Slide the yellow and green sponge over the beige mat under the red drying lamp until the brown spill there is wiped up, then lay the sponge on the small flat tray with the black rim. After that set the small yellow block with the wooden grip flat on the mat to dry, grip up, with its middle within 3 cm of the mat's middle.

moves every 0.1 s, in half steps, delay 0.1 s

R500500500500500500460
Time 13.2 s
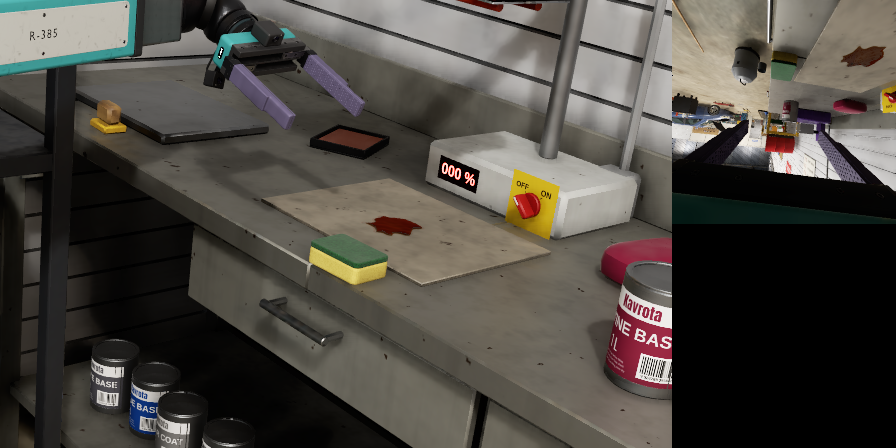C520 R509599623568536437569498573128e448574647

R500500500517508484460
R500500500540522462460
R500500500557530448500
R500500500563532443469
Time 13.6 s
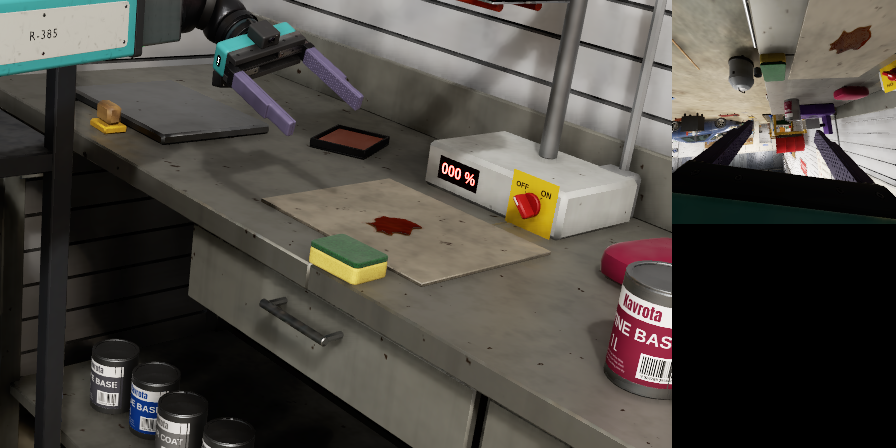C520 R509599623568536437573472562103e448574647

R500500500562534441500
R500500500562534441500
R500500502562534441500
R500500500562534441500
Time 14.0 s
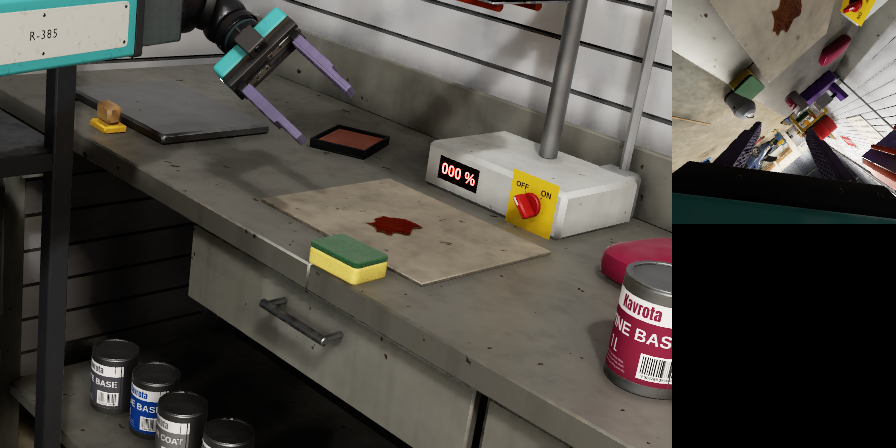C520 R509599623568536437560423521083e448574647

R500500500562534441500
R500500500561532444500
R500500500542522462500
hold
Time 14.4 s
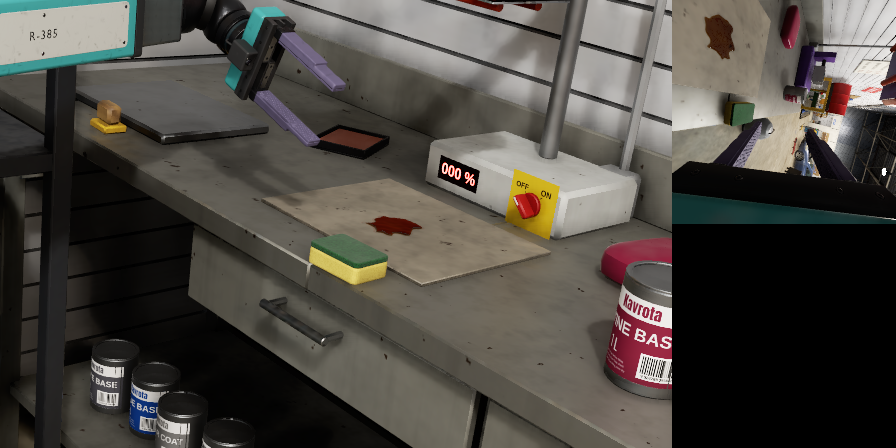C520 R509599623568536436523407472083e448574647

hold
R504500498
R513508485
R523516470
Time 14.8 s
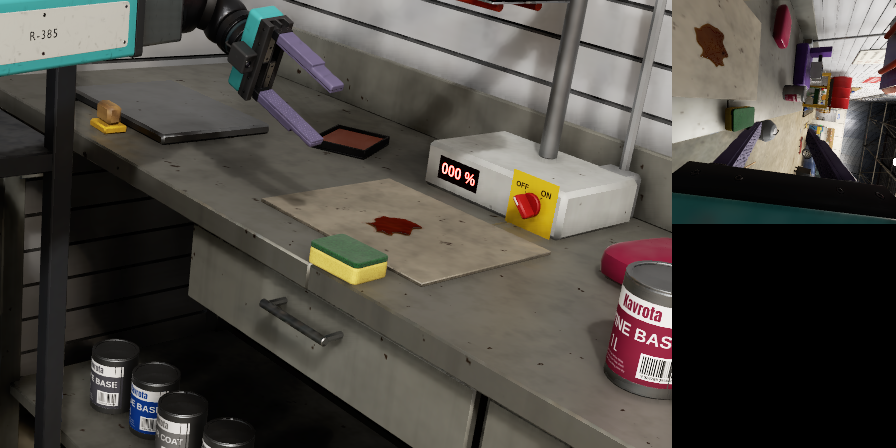C520 R510599623568536437520407468083e448574646

R527522453
R527522447
R521518454
R515514468
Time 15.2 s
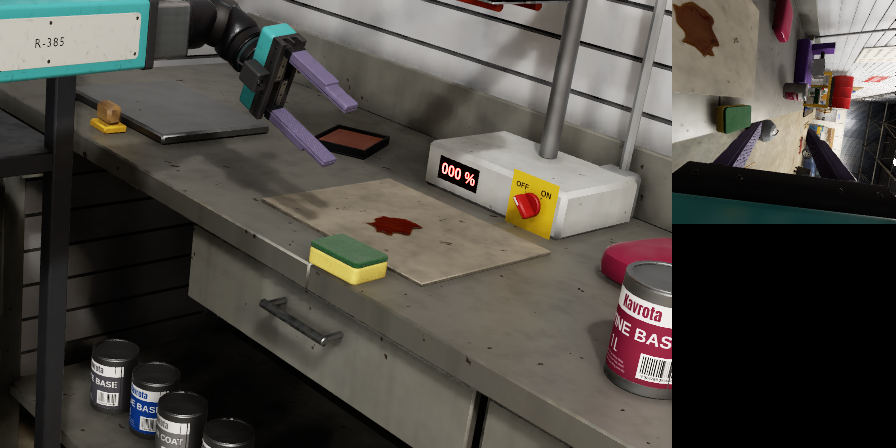C520 R515603613568536436520407469083e452577639

R508508483
hold
hold
R498500500500500500463
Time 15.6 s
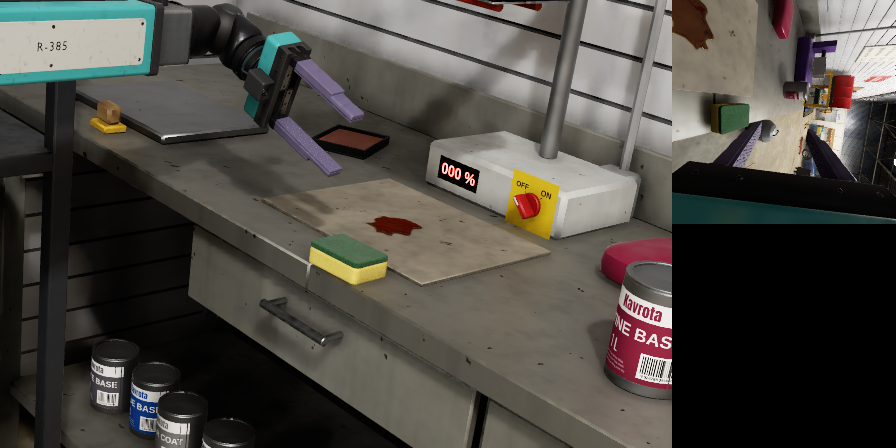C520 R517605610568536437520407469083e453579635

hold
R500500500
hold
hold
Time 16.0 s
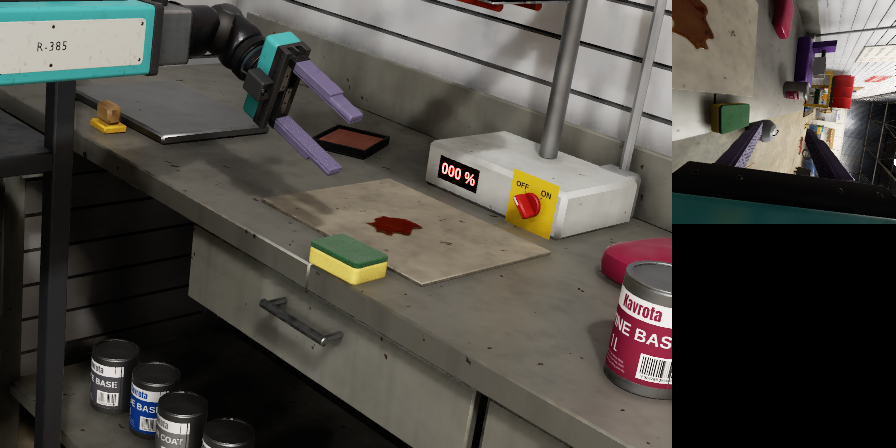C520 R517605610568536437520407469068e453579635

hold
hold
hold
R500500500526514477537
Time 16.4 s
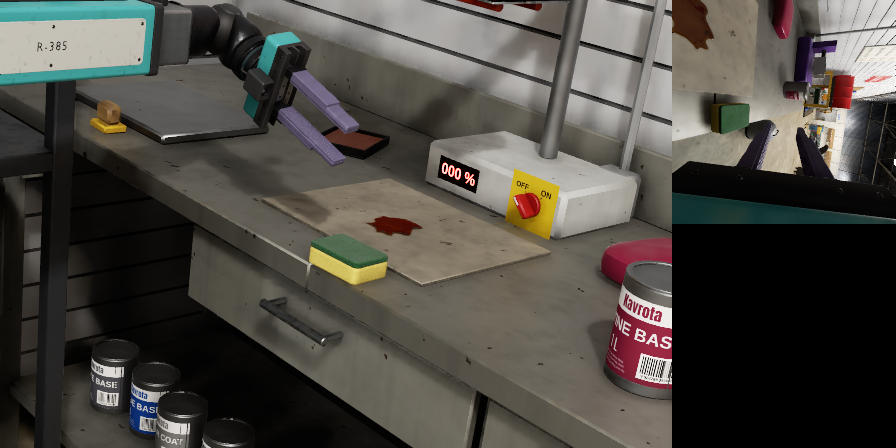C520 R517605610568536437520407469046e453579635

R500500500550526455500
R500500500561532444500
R500500500562534441500
R500500500562534441500
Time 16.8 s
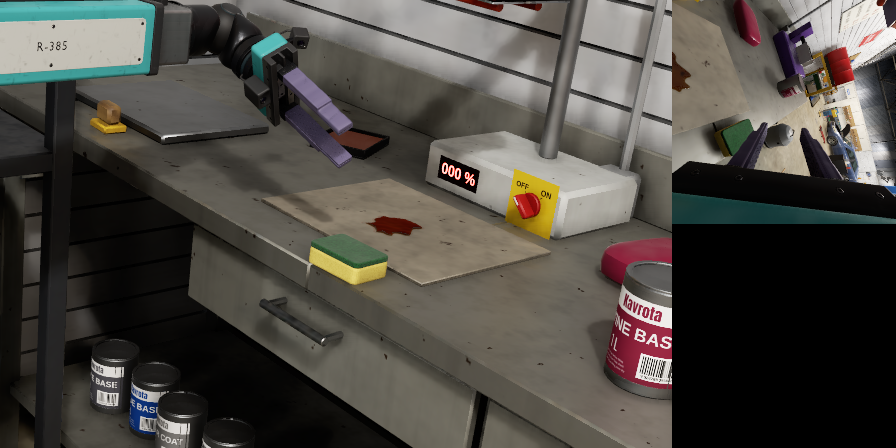C520 R517605610568536437484423438071e453578635

R500500500562534441500
R500500500561532444500
R502508500547524465500
R504516498529512491500
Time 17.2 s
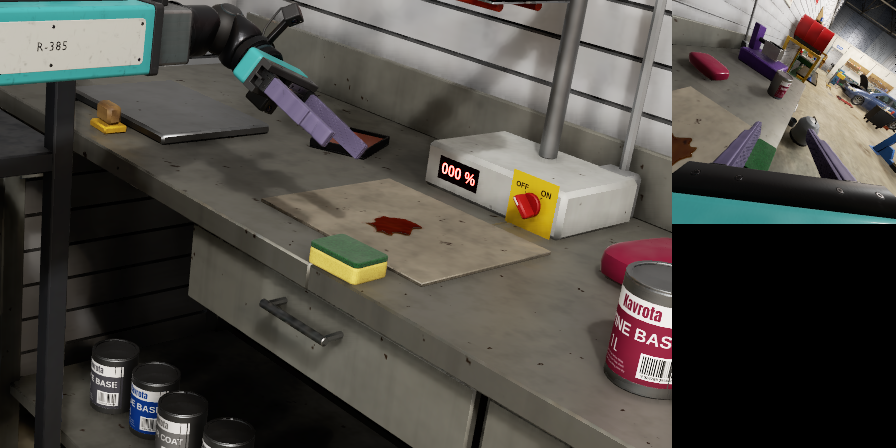C520 R517605610568537437444470423083e453579635

R506524495521506506500
R506530495523506514500
R504532498528508517500
R504532498530508517500
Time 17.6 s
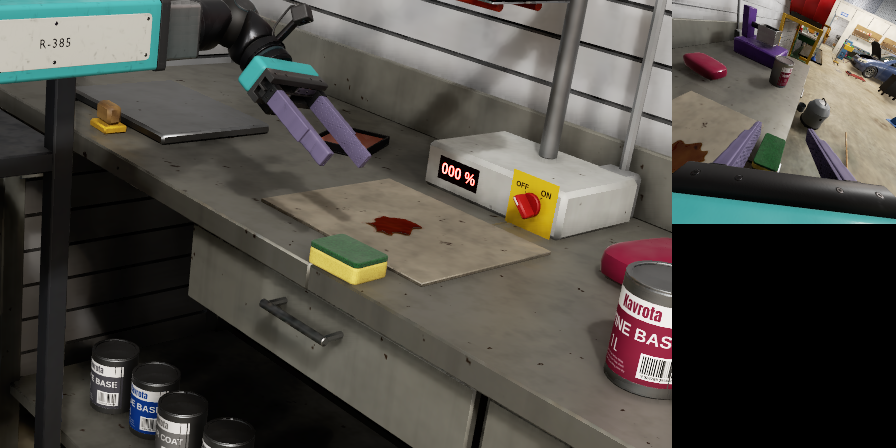C520 R518611609562551440441481422083e457576632

R504530496530510517500
R502528498530510517500
R502528500528510517500
R502528498528510517500
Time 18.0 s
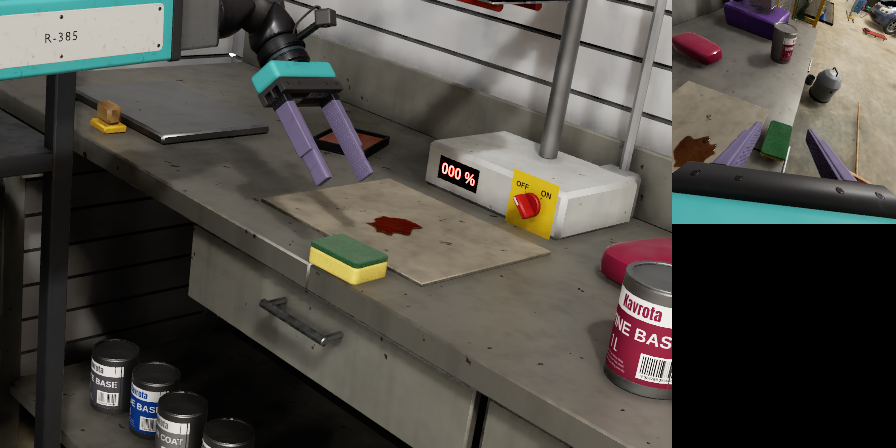C520 R518617608551570450437490423083e464570627

R502528500528512519500
R502528500528512519500
R502528500526512517500
R502526498526510515500
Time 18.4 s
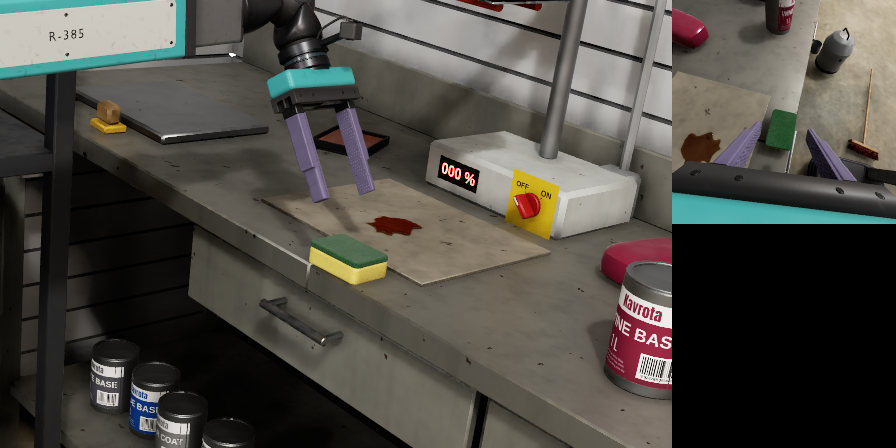C520 R519623608537585461431496427083e473566621

R502522498522508514500
R504518498515506511500
R502512500507504505500
hold
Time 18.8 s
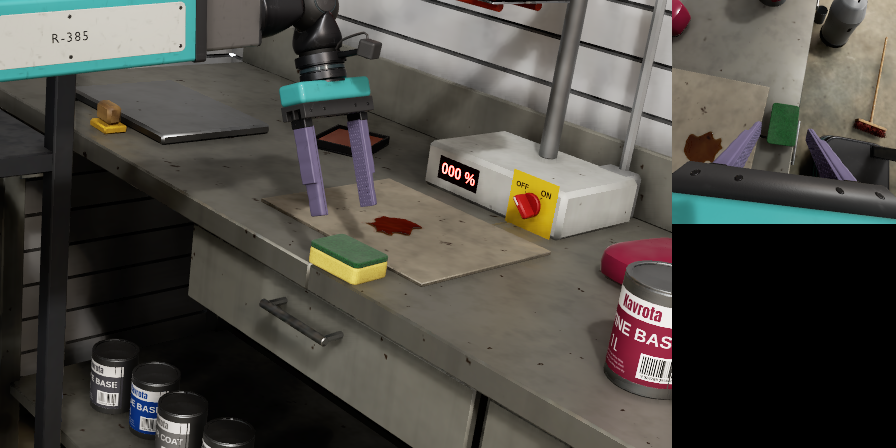C520 R519627608527592472428500431083e479565614

hold
hold
R504520496
R505542493
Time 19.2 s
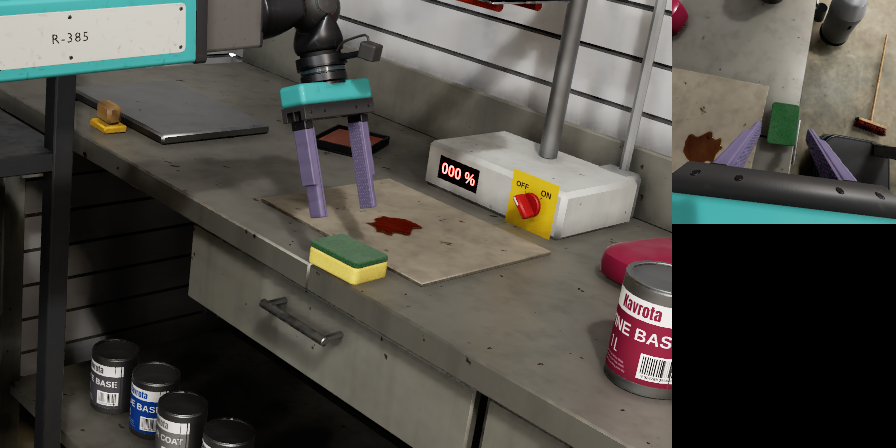C520 R519628608527592471427500431083e480565614

R506556495
R504558498
R502552498
R500538498
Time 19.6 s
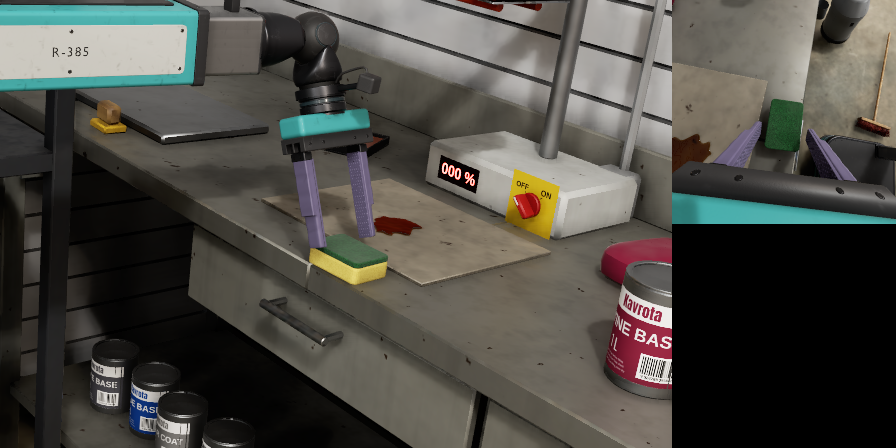C520 R520640607526592471427499431083e481574613

R500520500
hold
hold
R500500500500500500463
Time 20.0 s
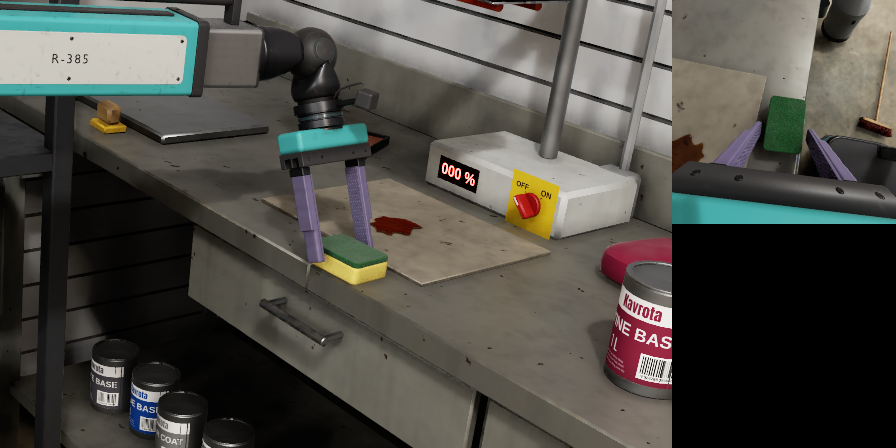C520 R520643607527592471427500431083e481578613

hold
hold
hold
hold
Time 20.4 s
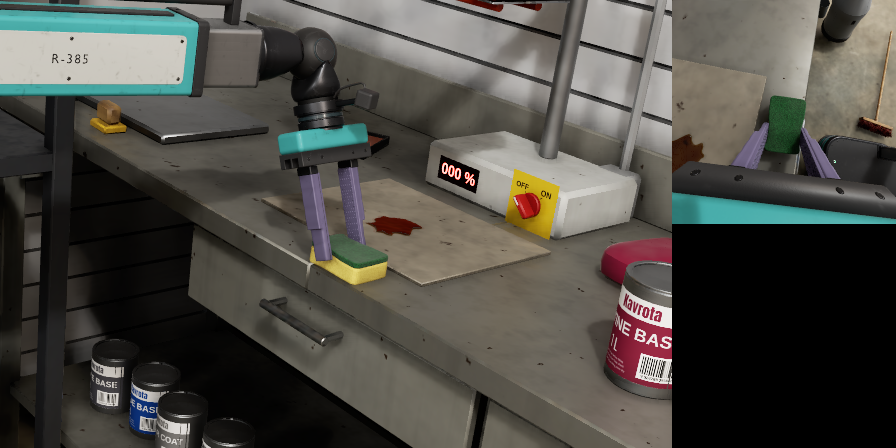C520 R520643607527592471427500431049e481578613

hold
hold
hold
R497480506
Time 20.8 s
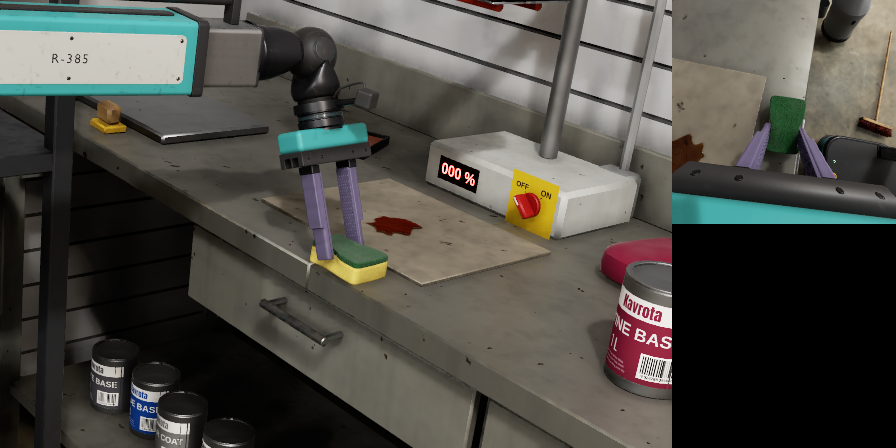C520 R520643607527592471427500431048e481578613

R497462514
R510456523500496500500
R525464530500488500500
R537476532500476500500
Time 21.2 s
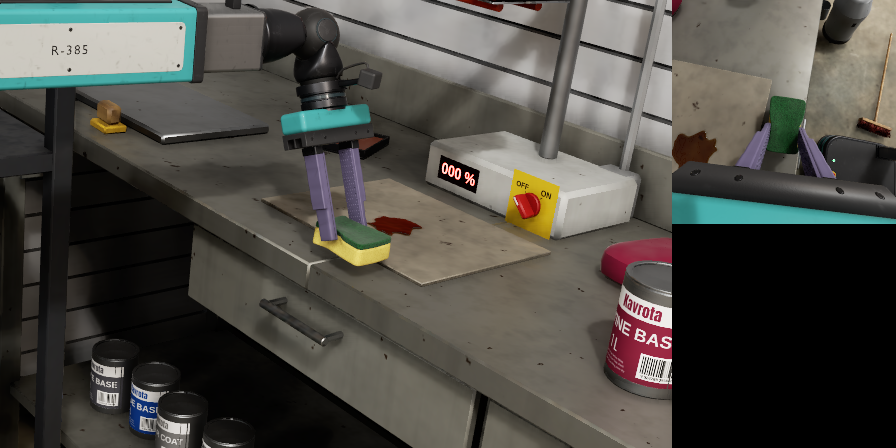C520 R521636610527592472429500430048e481573615

R541484532500466500500
R541490528500460500500
R539494526502460500500
R537500524502460500500
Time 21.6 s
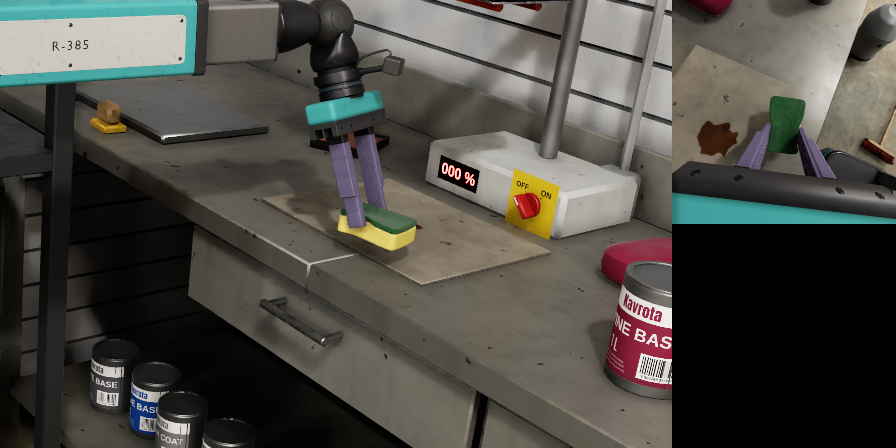C520 R529633617533592479448499414048e485570617

R536502522500460500500
R534504523500460500500
R534506523500460500500
R534510523502460500500
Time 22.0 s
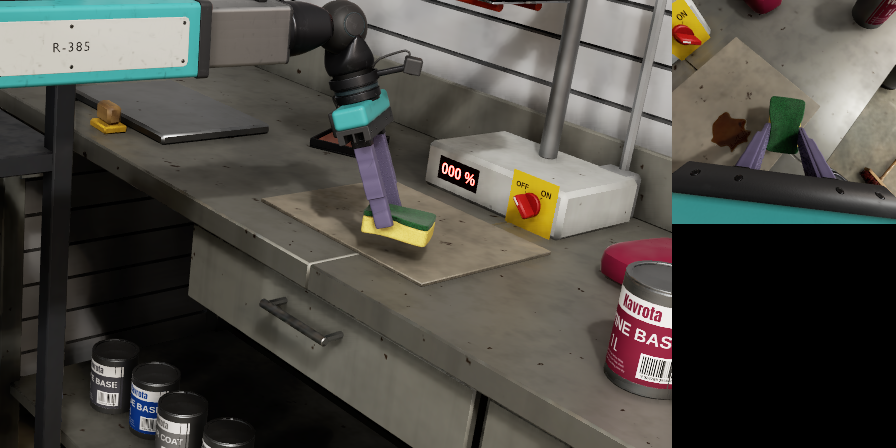C520 R537634622537592490475499403048e489570615

R536512522502462498500
R536514522500462498500
R537514524500464500500
R532514521502472500500
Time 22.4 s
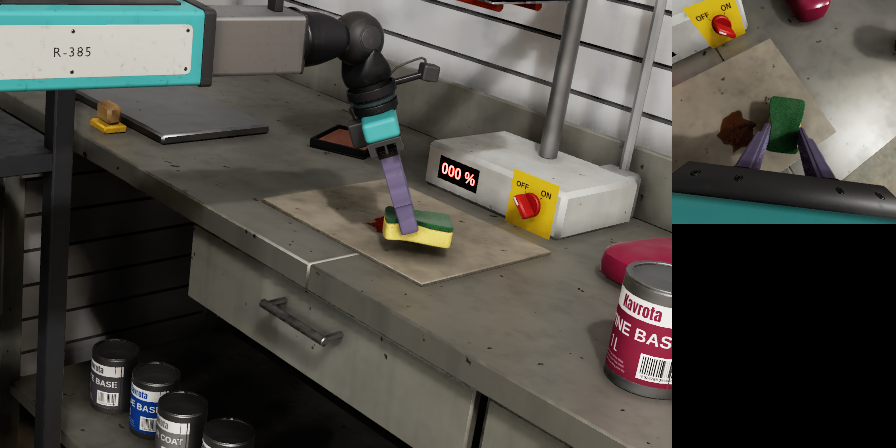C520 R544637627539592501503500400048e495572613

R526512515502480500500
R513506509
R504502504500496500500
hold
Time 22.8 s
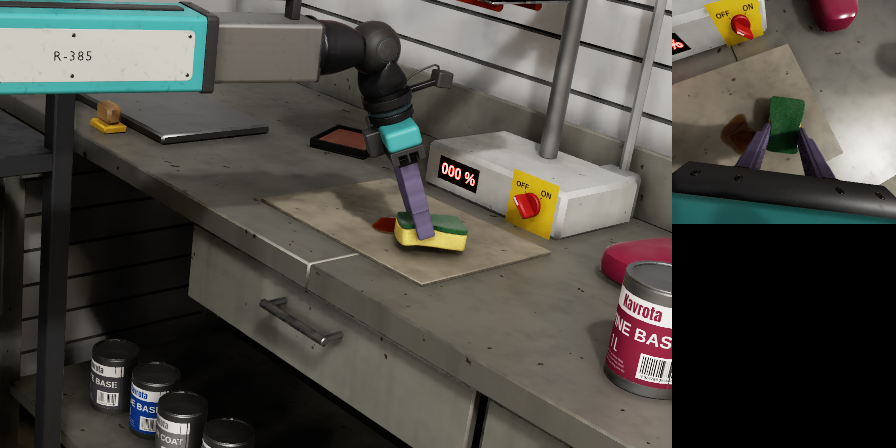C520 R549638629538592506516500401048e501574613

hold
R494514505
R487526513
R479524526
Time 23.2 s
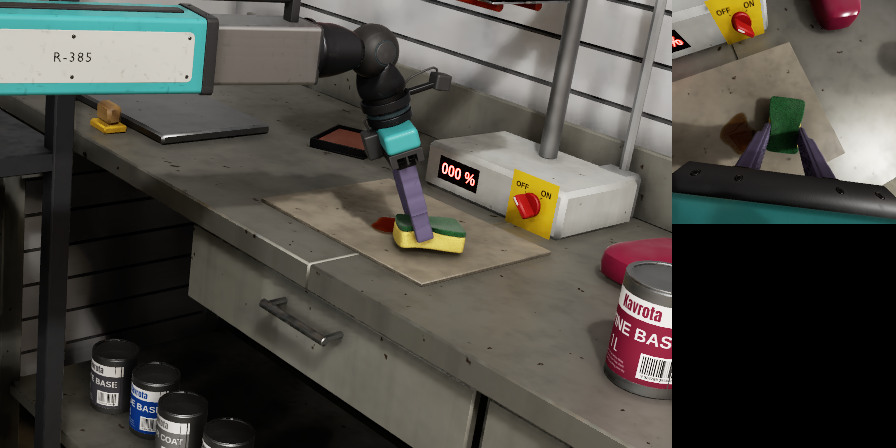C520 R548640630538592507516500401048e500575613

R470510537
R460506546
R455504553
R453502555
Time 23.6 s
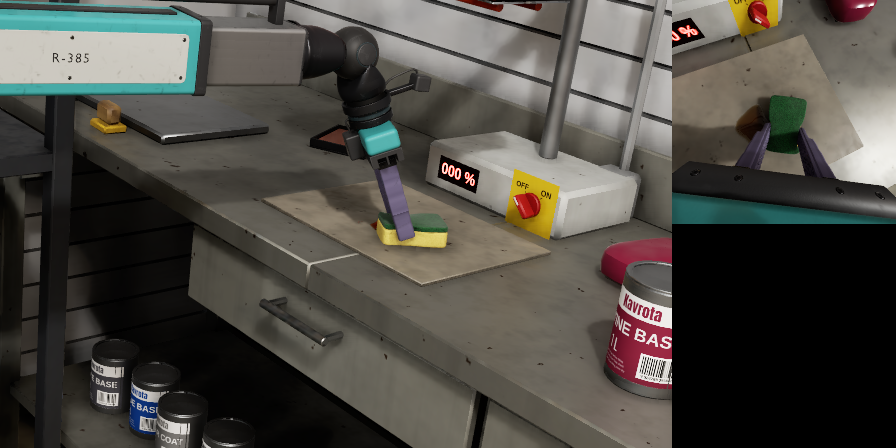C520 R540642639539592506516500401048e493577621

R453502555
R453502555
R455502553
R467502550
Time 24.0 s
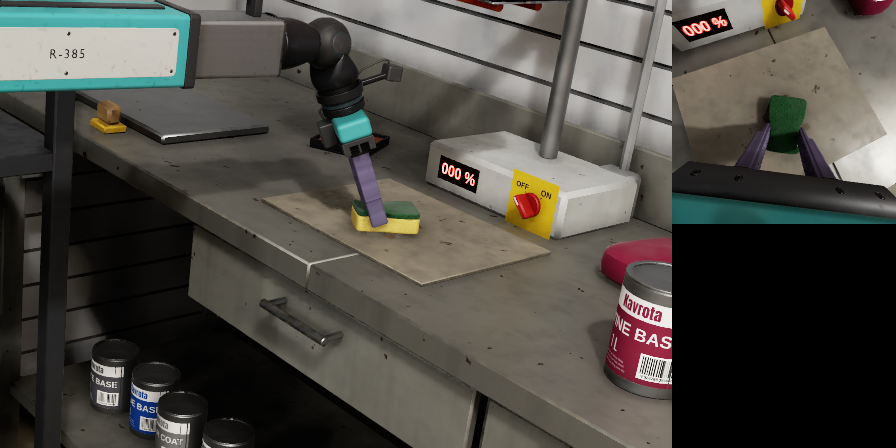C520 R532642649539592506516500401048e487577628

R480502542
R506504516
R527502489
R543502466
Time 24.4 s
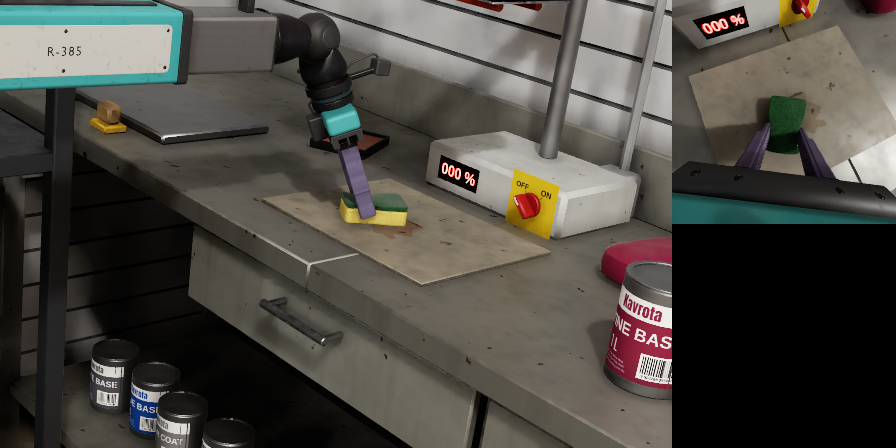C520 R530642655538592506516500401048e483577634

R547502451
R549502445
R547502447
R542502462
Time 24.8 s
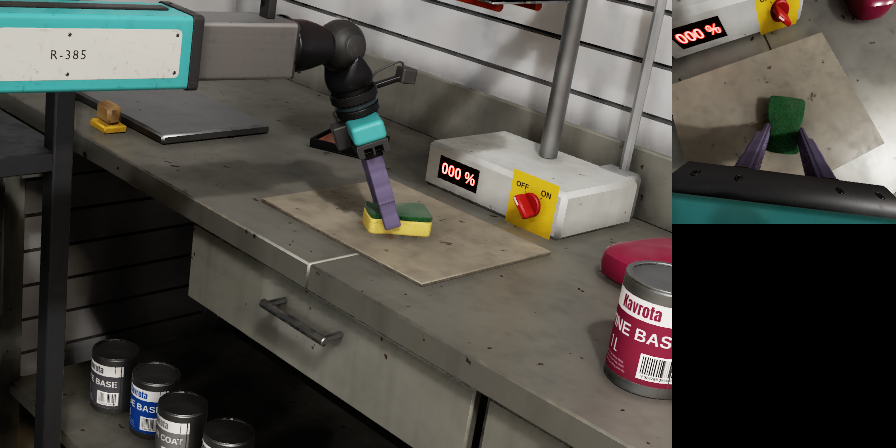C520 R539642645538592507516501401048e491577627

R536502478
R513502509
R489502531
R469502547
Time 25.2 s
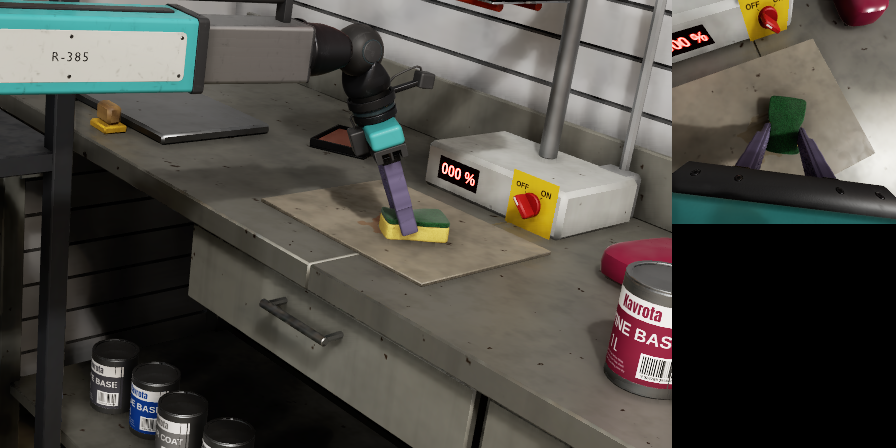C520 R544642643538592507516501401048e497577624

R459502552
R455502555
R453502555
R453502555
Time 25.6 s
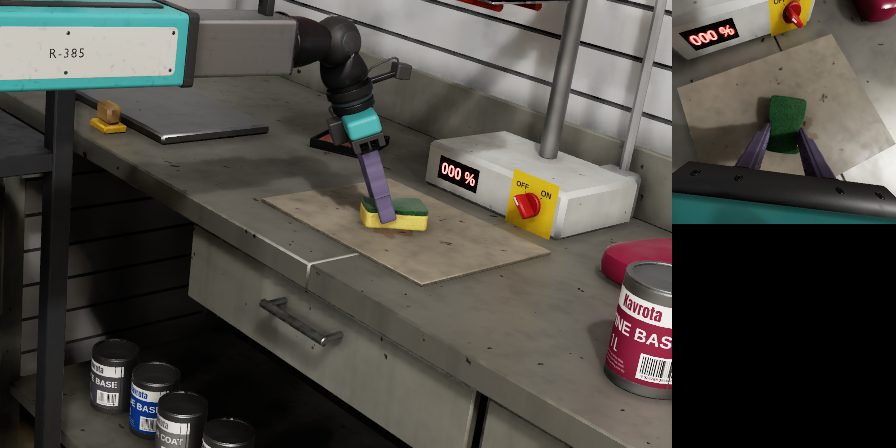C520 R536642654538592506516500401048e490577633

R453502555
R457502553
R460498546
R471484535
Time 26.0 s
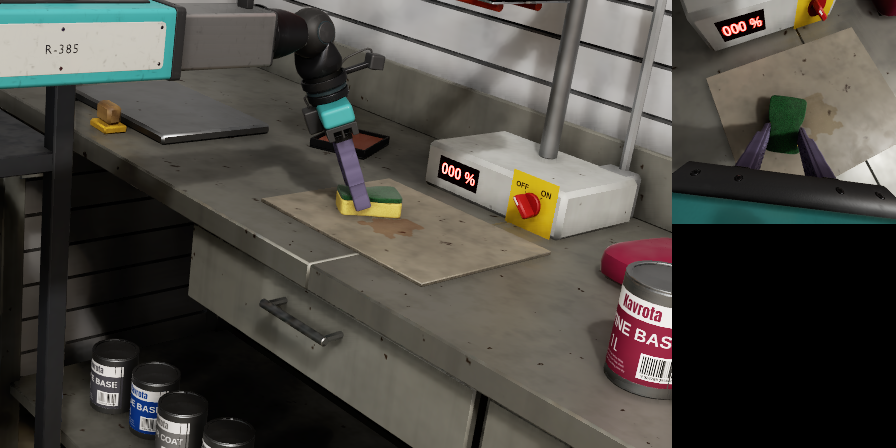C520 R526642665539592506516500401048e482577642

R480474524
R491478511
hold
hold
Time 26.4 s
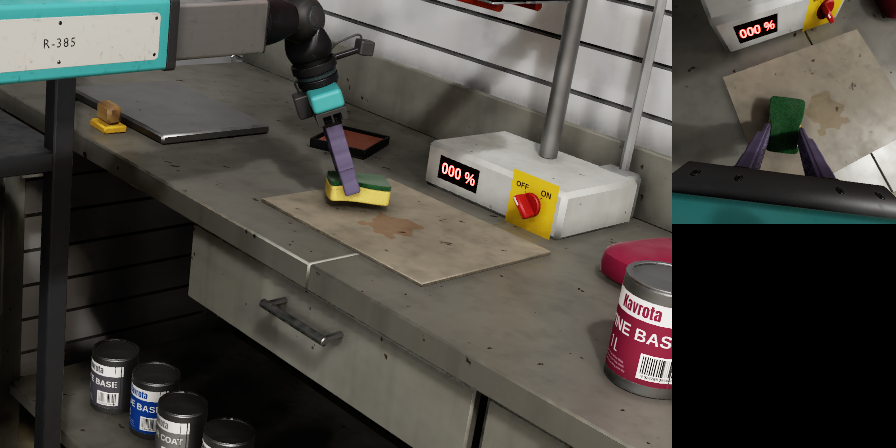C520 R523638669538592506516500401048e479574646

hold
R500492520500494500500
R500482544500488498500
R503480572500480498500
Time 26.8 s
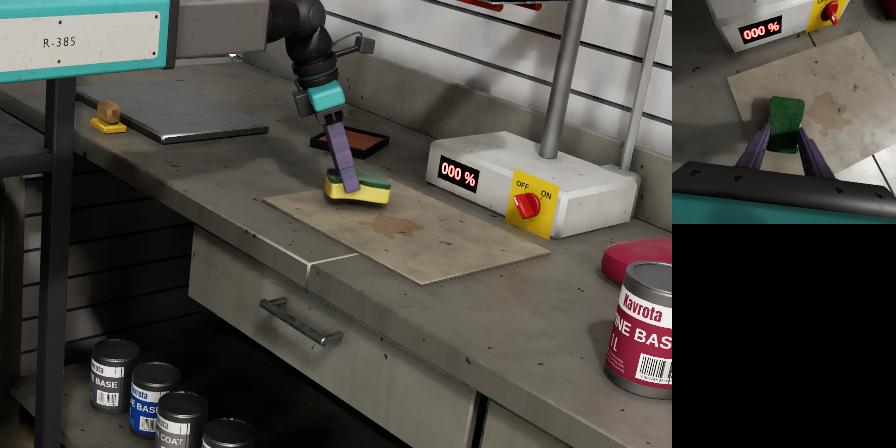C520 R523637672538592507519500402048e479573647

R505484588502472496500
R505490588502470496500
R502494578502470498500
R502496576502468498500
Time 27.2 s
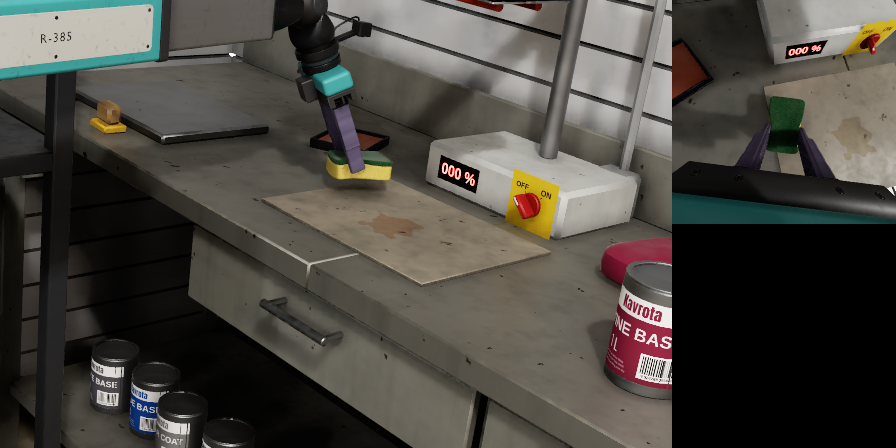C520 R523635689538591515537500407048e480571658

R500496580504466498500
R498498585504464496500
R498498583504464496500
R500496582504464498500
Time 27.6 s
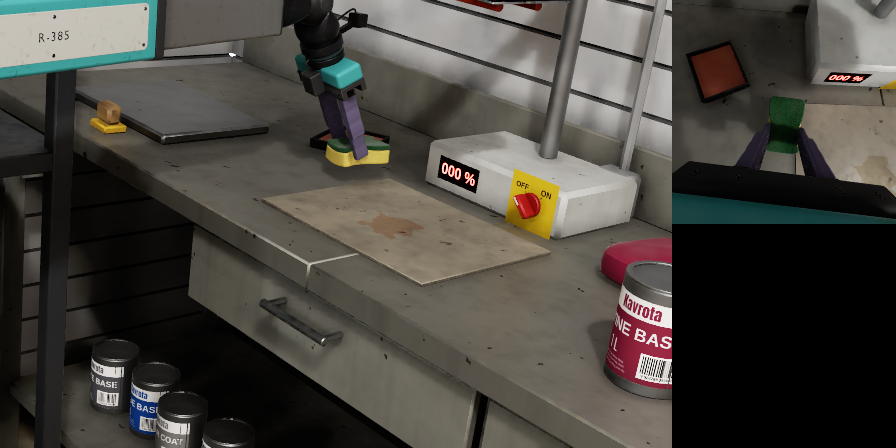C520 R523634706535590525559500419048e483571668

R500496582504464498500
R499498587504464498500
R497500589504464498500
R499500595504464498500
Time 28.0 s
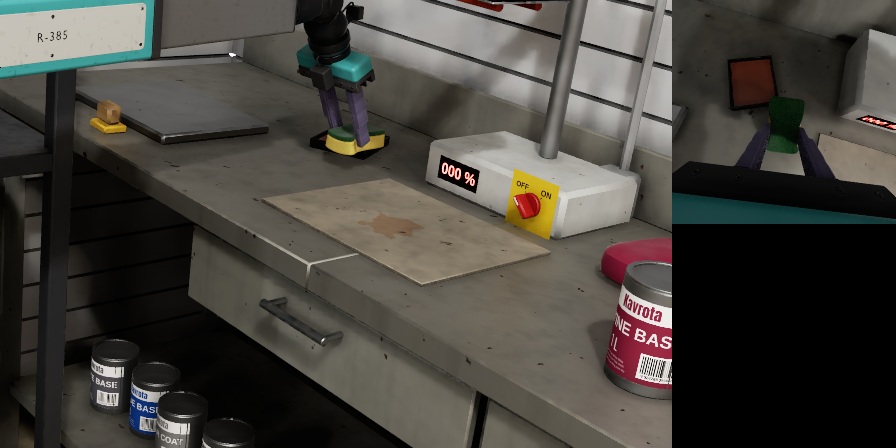C520 R523634724528589536578500437048e487571678

R500500599504464498500
R500504599504470498500
R499508593504476500500
R499514572504486500500
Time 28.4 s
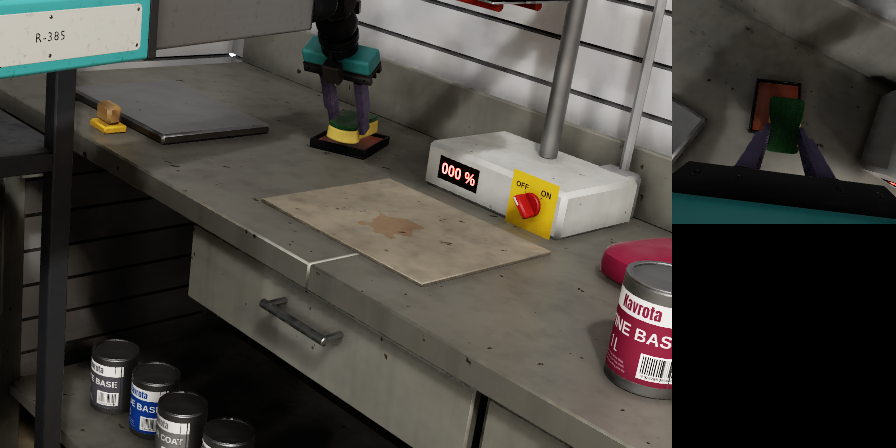C520 R523634744520588543591500458048e493572692

R501518550
R501524528
R501524512
R502516502
